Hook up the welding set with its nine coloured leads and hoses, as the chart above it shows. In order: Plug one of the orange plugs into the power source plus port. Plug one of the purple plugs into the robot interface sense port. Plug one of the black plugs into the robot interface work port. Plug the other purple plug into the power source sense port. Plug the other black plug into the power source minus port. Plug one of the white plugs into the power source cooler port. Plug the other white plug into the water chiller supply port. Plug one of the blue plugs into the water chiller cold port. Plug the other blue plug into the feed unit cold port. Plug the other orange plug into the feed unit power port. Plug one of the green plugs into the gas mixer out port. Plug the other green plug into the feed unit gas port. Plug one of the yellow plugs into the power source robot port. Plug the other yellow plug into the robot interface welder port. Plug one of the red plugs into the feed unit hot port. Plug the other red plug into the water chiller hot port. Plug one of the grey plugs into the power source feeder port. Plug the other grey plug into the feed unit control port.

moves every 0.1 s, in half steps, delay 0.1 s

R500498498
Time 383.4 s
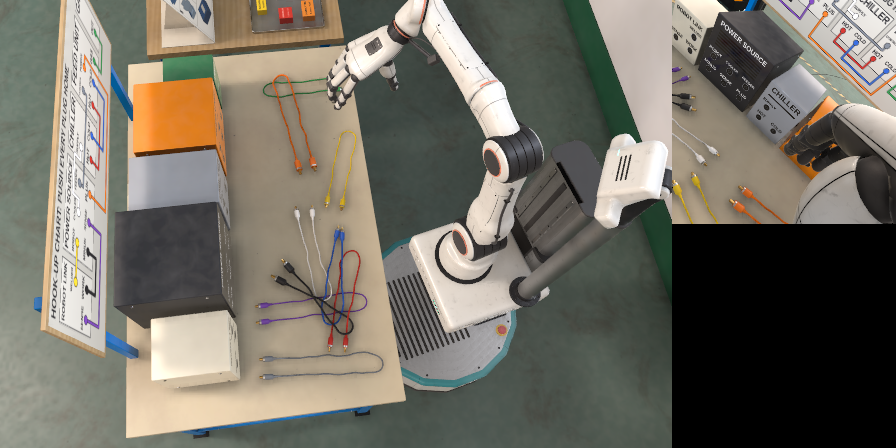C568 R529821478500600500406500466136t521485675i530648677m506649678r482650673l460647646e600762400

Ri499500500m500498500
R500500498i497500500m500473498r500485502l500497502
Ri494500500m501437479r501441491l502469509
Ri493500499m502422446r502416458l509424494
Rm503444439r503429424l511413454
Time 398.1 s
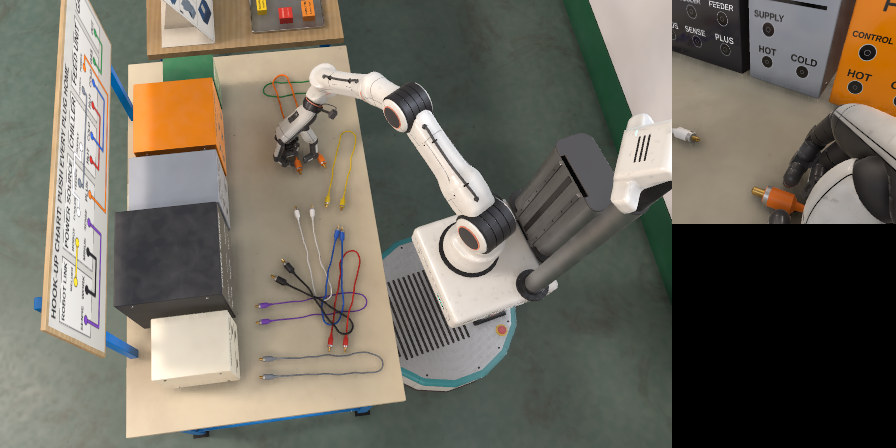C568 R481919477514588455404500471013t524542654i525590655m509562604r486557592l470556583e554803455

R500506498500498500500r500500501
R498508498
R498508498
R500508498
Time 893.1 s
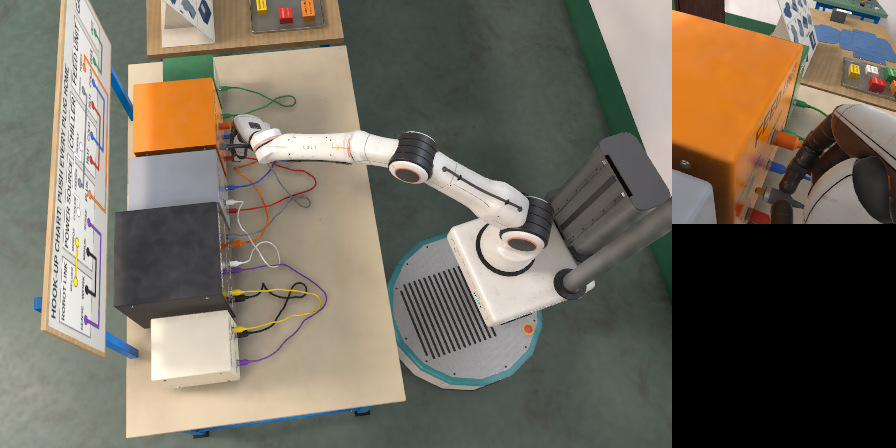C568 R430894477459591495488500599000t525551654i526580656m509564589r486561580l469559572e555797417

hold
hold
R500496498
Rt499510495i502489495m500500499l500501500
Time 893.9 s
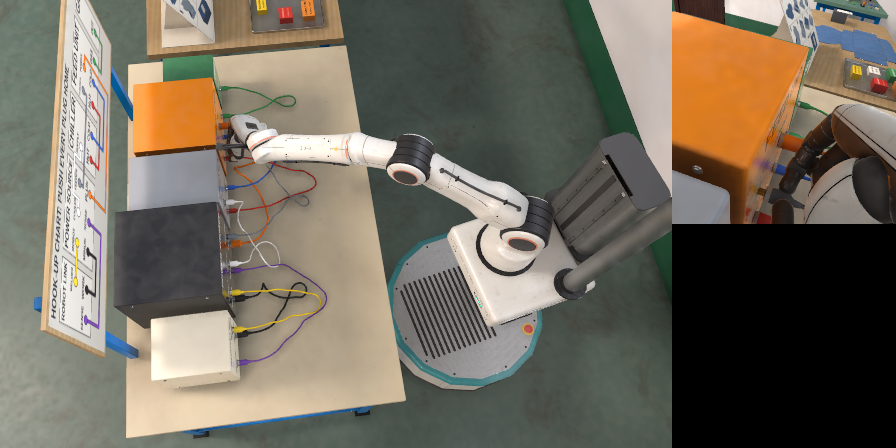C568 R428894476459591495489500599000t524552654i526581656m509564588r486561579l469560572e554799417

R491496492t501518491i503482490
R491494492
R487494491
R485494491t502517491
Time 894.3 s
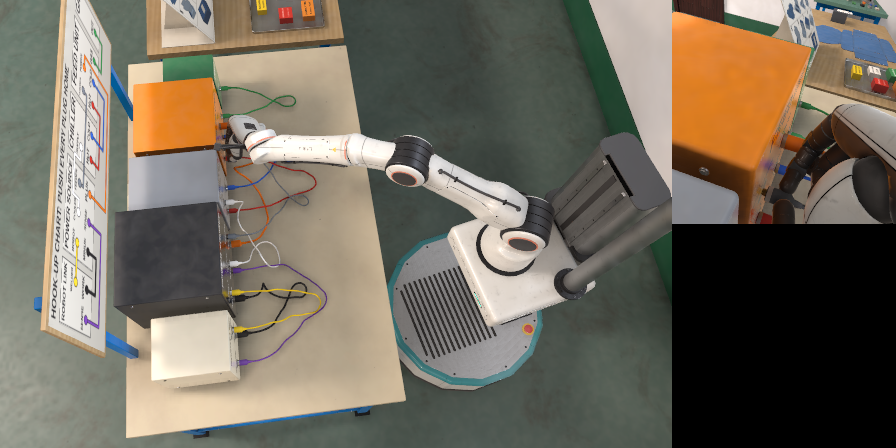C568 R427894476459591496489500599000t523552654i526581656m509564589r486561579l469560572e553801417

R485496491
R489496492
hold
hold
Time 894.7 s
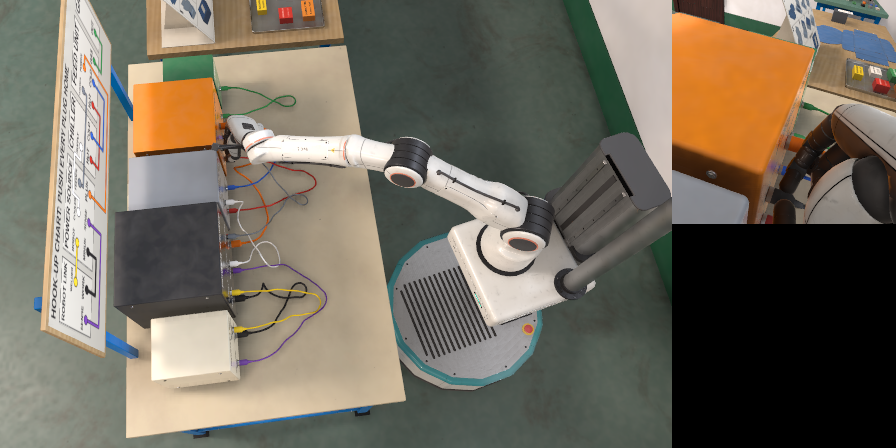C568 R425894476459591495489500599000t523552653i526581656m509564589r486561579l469560572e552803416

R495496493t502513494i503486493
R497496493t501504498i501495498
Rt500499500i500501500
R499496494t500498500
Rt500497500i500501500
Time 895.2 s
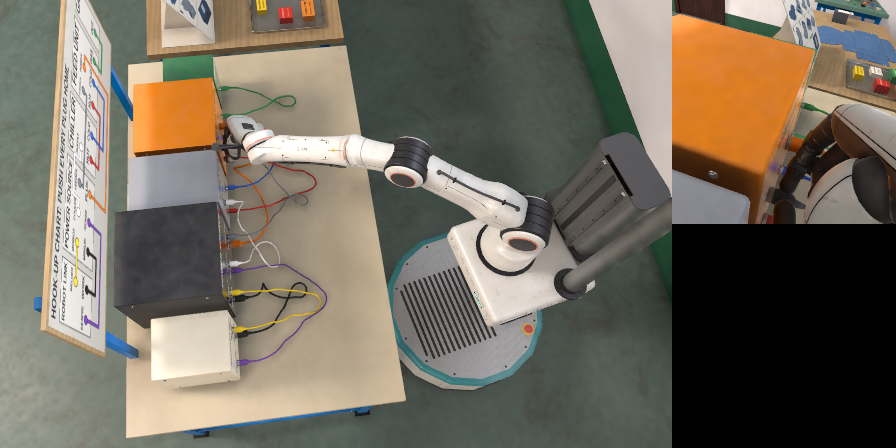C568 R425894476459591495489500599000t522552653i526583657m509564589r486561579l469560572e552802416

R503496496t500497500i500501499
R507490497t500494500i499505499m500499502r500499502l500499502
R514480501t501493501i499508500m500499508r500500505l500500504
R535470509498496508500i499508500m500499508r500499506l501498505
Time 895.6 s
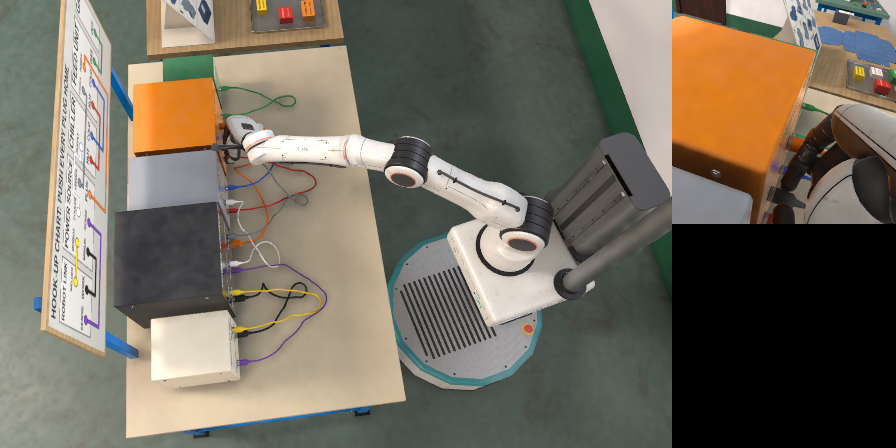C568 R425893475459591495488500599007t523547653i525587656m509564590r486561581l468559573e553801416

R556462517497494514500t501497501i499503500m500500509r500499504l502497508
R558466514t501499500m500499508r500496506l501498505
R544476507i500499500m500499507r500498507l500500504
R522490500i500499500m500500503r500498506l500500502
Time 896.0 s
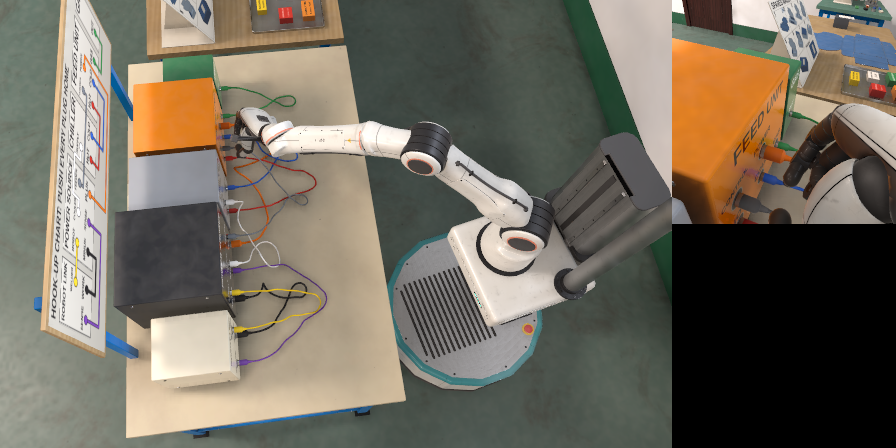C568 R435886478453588493486500599013t524542654i524592656m509562602r486558588l469557581e561787417

Rm500500502l500500502
Rr500500502
Rl501499501
Rl501499501
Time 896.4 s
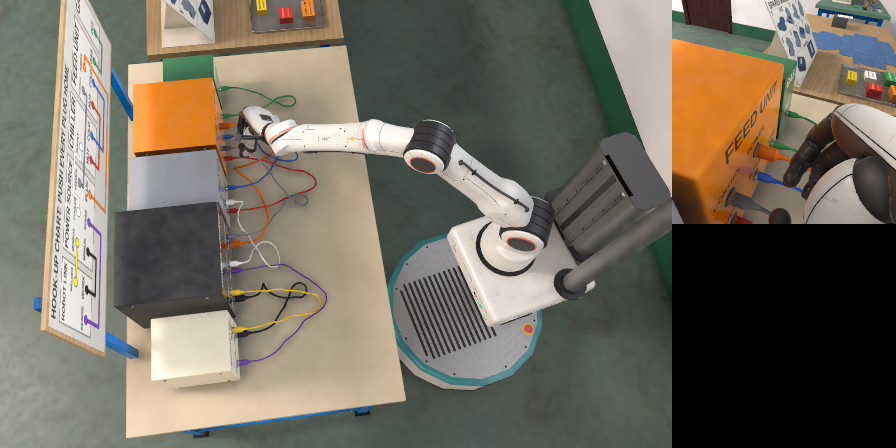C568 R437886478454588493486500599013t524542654i524592656m509562605r486557593l469557583e562785417

hold
Rl500499501
R504496499
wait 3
R522480502
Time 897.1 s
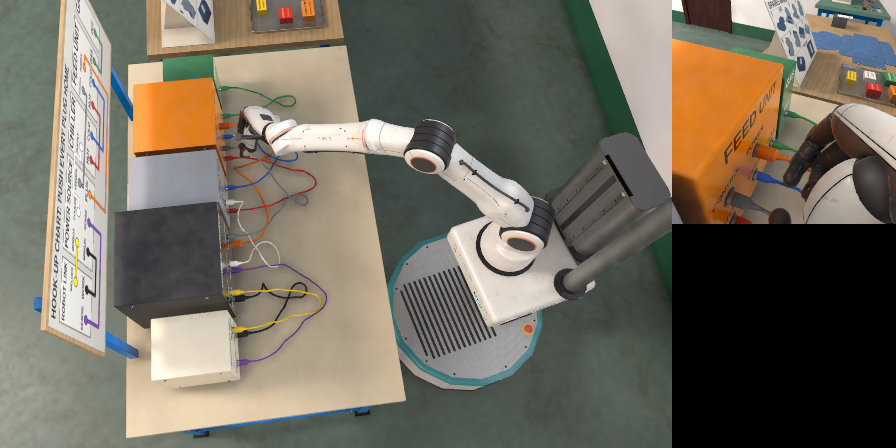C568 R437885478454588493486500599013t524542654i524592656m509562605r486557594l469555585e562785417

R544460505
R564446509500500502500
R573448511t500497500i500503500
R575452511t499491501i499508500
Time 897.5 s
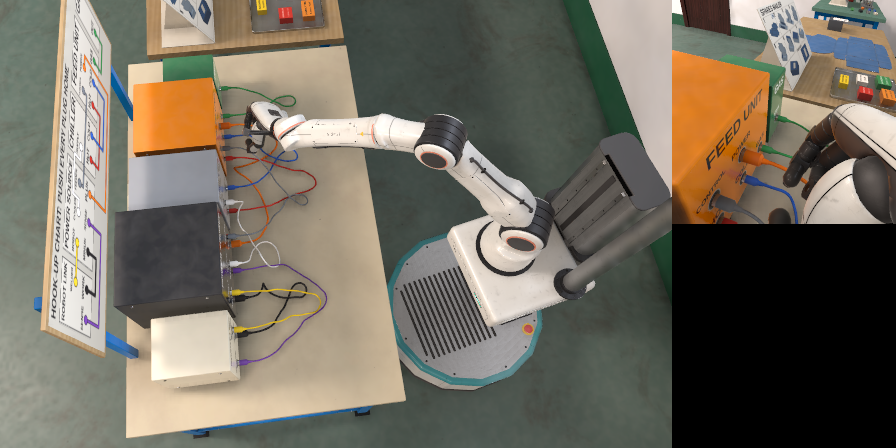C568 R445879479453588494486500599013t524542654i524591656m509562605r486557594l469555585e569776416

R575456511t497486507i497513507
R575458511t495485515i497516517
R576456509t498487519i498516520
R576458509t501485514i500511512
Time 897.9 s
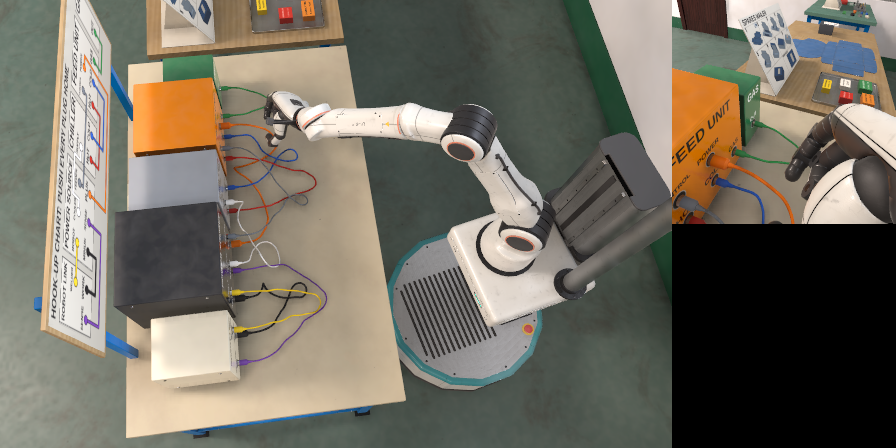C568 R459870481453588494486500599029t522531659i522602661m509562605r486557594l469555585e582764414

R574458509i501509505
R566462509t501493502i500505501
R552468506
R530482504
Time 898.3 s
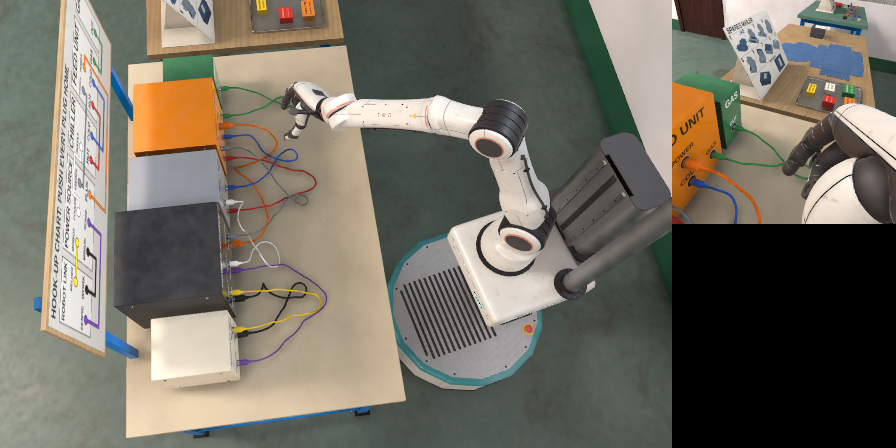C568 R476860483453588494486500599055t522514676i522620678m509562605r486557594l469555585e594756411

hold
hold
hold
hold
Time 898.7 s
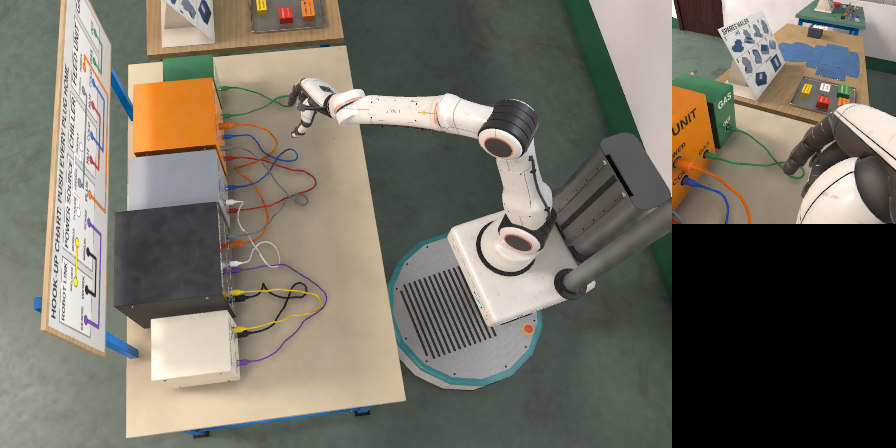C568 R479858484453588493486500599057t522513676i521620678m509562605r486557594l469555585e597755411

hold
hold
hold
hold
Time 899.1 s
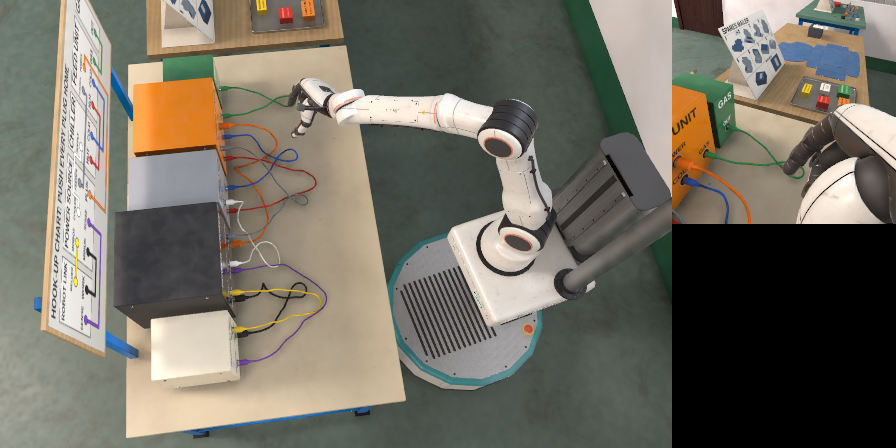C568 R479858484453588493486500599057t522513676i521620678m509562605r486557594l469555585e597755411

hold
hold
hold
hold
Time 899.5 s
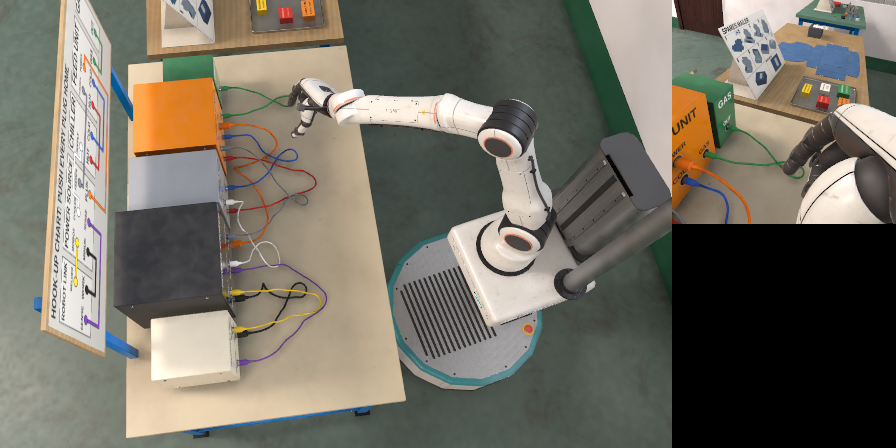C568 R479858484453588493486500599057t522513676i521620678m509562605r486557594l469555585e597755411

done
